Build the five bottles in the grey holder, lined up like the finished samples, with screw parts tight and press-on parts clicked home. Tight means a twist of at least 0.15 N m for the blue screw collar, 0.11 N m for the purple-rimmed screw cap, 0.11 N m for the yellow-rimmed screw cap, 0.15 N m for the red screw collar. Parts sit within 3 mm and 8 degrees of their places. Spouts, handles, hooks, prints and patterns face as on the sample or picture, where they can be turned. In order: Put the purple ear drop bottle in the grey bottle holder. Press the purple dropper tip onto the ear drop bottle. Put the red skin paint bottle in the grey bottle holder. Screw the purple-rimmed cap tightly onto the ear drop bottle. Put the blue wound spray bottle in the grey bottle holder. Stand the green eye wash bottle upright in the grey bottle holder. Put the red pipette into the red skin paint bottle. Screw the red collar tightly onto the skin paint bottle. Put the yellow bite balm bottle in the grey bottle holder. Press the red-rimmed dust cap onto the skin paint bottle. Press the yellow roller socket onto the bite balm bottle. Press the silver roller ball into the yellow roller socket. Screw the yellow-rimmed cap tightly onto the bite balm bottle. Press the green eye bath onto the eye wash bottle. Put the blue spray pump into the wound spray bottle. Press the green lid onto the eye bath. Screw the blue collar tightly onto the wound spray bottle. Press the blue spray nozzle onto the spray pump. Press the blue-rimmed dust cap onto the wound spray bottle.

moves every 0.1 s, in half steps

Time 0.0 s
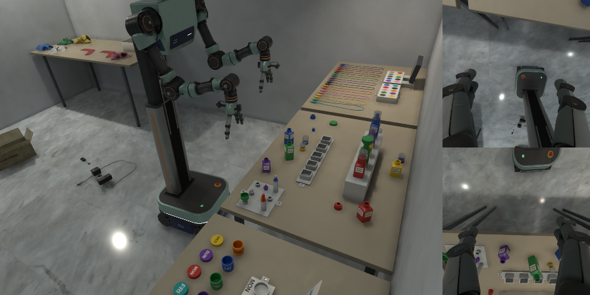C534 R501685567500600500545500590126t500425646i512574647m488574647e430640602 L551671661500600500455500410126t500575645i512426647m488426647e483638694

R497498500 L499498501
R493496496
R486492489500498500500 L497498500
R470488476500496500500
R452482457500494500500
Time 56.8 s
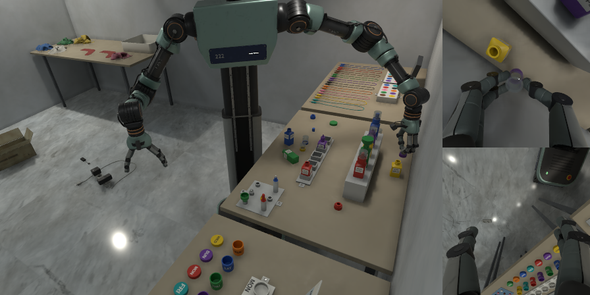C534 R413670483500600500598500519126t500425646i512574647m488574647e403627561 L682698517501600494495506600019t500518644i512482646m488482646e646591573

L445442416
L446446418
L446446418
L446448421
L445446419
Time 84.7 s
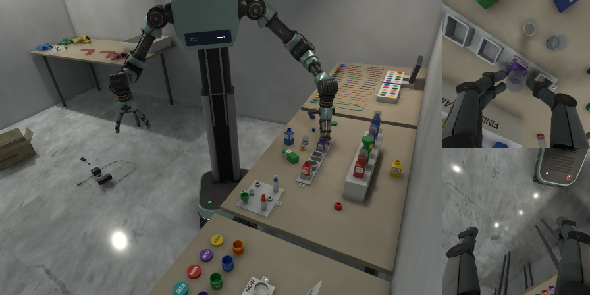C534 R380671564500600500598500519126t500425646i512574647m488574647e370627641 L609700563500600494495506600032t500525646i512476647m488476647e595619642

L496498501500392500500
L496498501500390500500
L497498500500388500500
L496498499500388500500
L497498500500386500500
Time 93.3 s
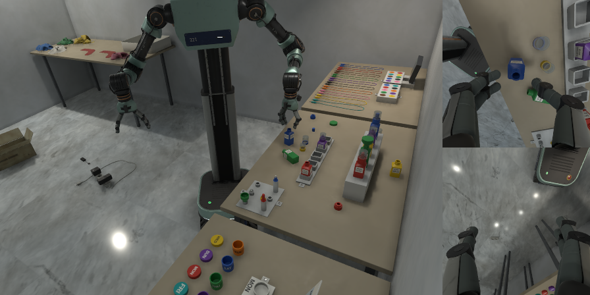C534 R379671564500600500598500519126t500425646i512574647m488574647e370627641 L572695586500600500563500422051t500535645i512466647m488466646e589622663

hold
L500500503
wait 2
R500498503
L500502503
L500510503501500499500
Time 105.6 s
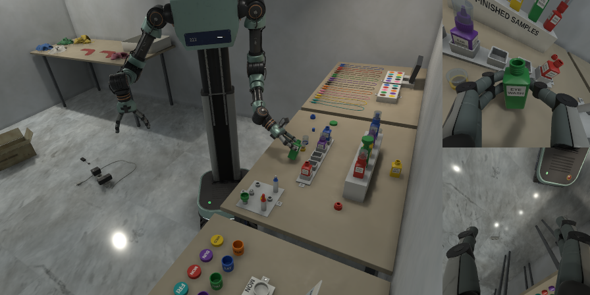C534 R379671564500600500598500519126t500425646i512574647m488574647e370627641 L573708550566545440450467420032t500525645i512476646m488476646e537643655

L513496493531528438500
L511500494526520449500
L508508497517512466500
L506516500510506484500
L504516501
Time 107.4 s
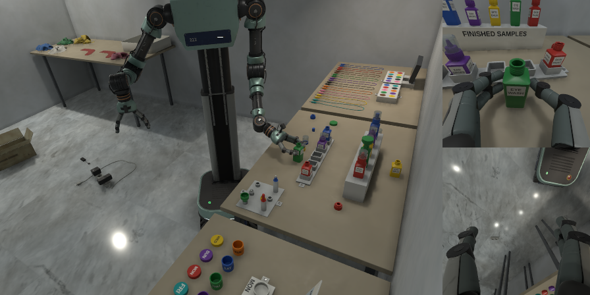C534 R379671564500600500598500519126t500425646i512574647m488574647e370627641 L575711549571533438434501425042t500530645i512471646m488471646e536644649

Lt500502500
hold
hold
hold
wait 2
L493492507
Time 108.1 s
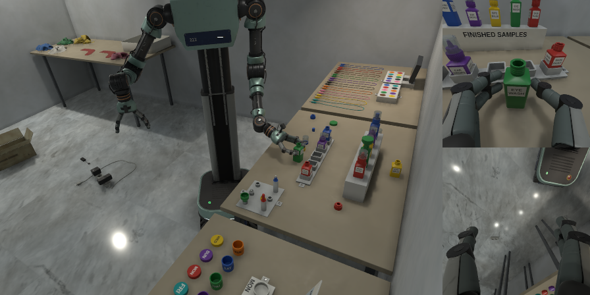C534 R379671564500600500598500519126t500425646i512574647m488574647e370627641 L576711549571533437434501425046t500532645i512469646m488469646e536644649

L484484516500500503500t500503500i500497500m500497500
L476474527500498511500
L473468535497492523500
L486476545493484541500
L500486551491476559500
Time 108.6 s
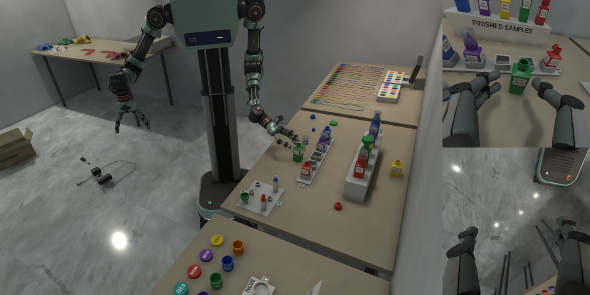C534 R379671564500600500598500519126t500425646i512574647m488574647e369627641 L570706558567547442442484420051t500535645i512466646m488466646e533642661

L510488552493470566500
L515482552496466564500
L518474547497460565500
L523464526500456565500
L524458501503450565500
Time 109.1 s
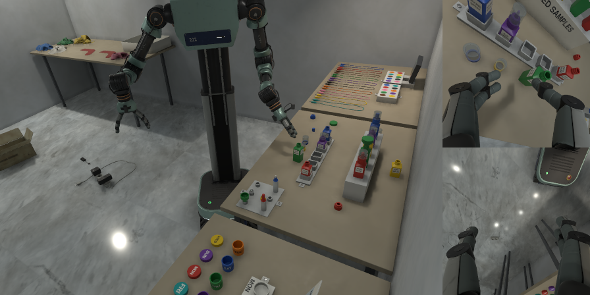C534 R379671564500600500598500519126t500425646i512574647m488574647e370627641 L574699568545580460491459409051t500535645i512466646m488466646e550639670

L521466468508444565500
L517476441514440562500
L513482419518436558500
L507490417521436552500
L503492435521444541500
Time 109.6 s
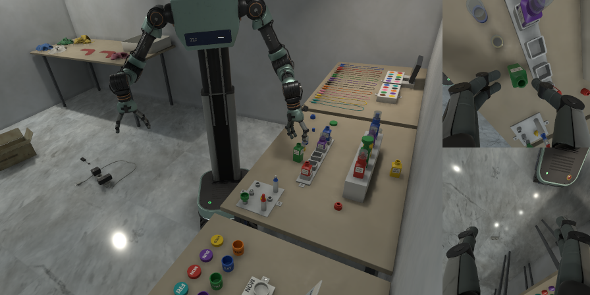C534 R380671563500600500598500519126t500425646i512574647m488574647e370627641 L577695551512599489558484420051t500535645i512466646m488466646e571637641

L503492460518456530500
L501494484514470520500
L501496496508482511500
L501498501503492506500
hold
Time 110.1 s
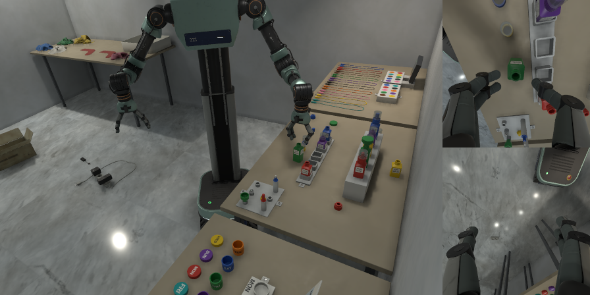C534 R379670564500600500598500519126t500425646i512574647m488574647e369627642 L577694548500600500574500433051t500535645i512466646m488466646e572634627

hold
hold
L499508501
L497518503500500497500
L497530503
L497542503
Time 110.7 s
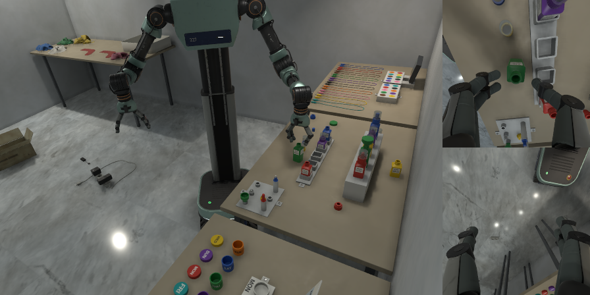C534 R379670564500600500598500519126t500425646i512574647m488574647e369627641 L576698548501600500574500433051t500535645i512466646m488466646e570635627

L499544501
L500540500t500497500i500504500m500504500
L501528501t500489500i500512500m500512500
L501516501
Lt500499500i500501500m500501500
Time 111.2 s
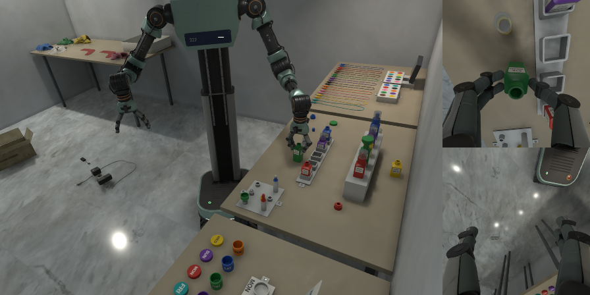C534 R379671564500600500598500519126t500425646i512574647m488574647e369627641 L576708548501600500574500433036t500527645i512474647m488474646e567636626

Lt500495499i500504499m500504499
L500500503t500486496i500510497m500510497
Lt500478493i500517495m500517495
hold
Lt500480493i500517495m500517495
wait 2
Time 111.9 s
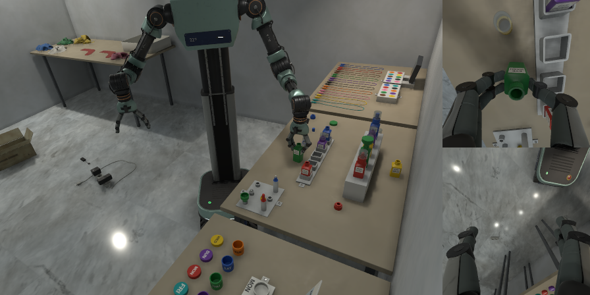C534 R379671564500600500598500519126t500425646i512574647m488574647e369627641 L576708548501600500574499433032t500525645i512476646m488476646e567636626

L501488501m500516495
L501472499500498500500
L510452487500492500500
L518440473500486500500
L533452451500482500500
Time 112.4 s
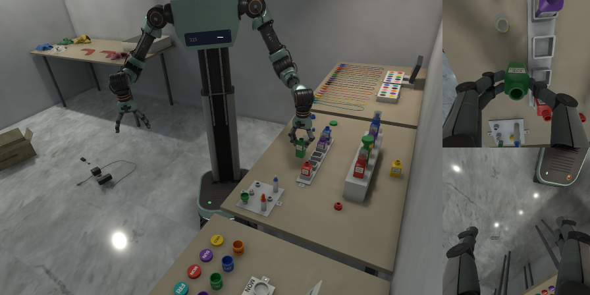C534 R379670564500600500598500519126t500425646i512574647m488574647e369627641 L579698543501600500579499438032t500525645i512476646m488476646e570634624

L543474435500482500500
L541492436500484500500
L533500448500488500500
L521502468
L513500482499498499500
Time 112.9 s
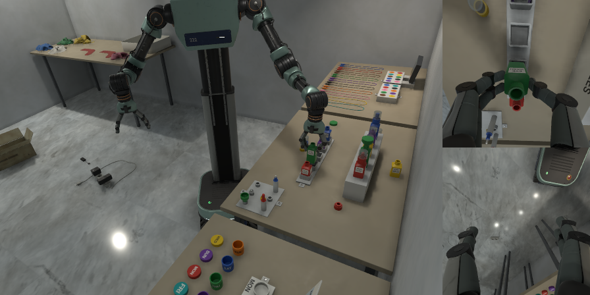C534 R379671563500600500598500519126t500425646i512574647m488574647e369627642 L588697530500600501585500447032t500525645i512476646m488476646e570626607

hold
L501498501
hold
hold
L500504503
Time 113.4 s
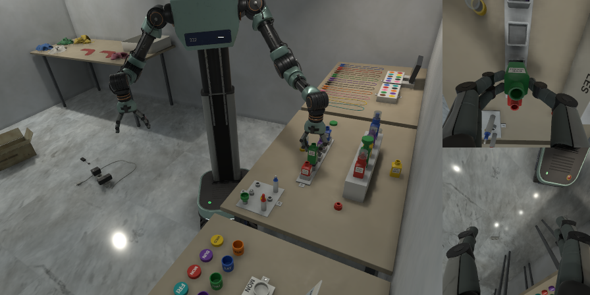C534 R379671564500600500598500519126t500425646i512574647m488574647e369627642 L588697529501600500585499447032t500525645i512476646m488476646e569626606

L500508503500498500500
L500514503
L500518503
L500524503
L499526501
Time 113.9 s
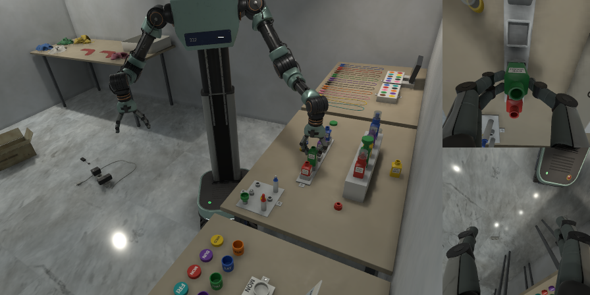C534 R379671564500600500598500519126t500425646i512574647m488574647e369627642 L588702529501600500585499448032t500525645i512476646m488476646e568626604

L499522501
L500514503
L500506503
hold
hold
hold
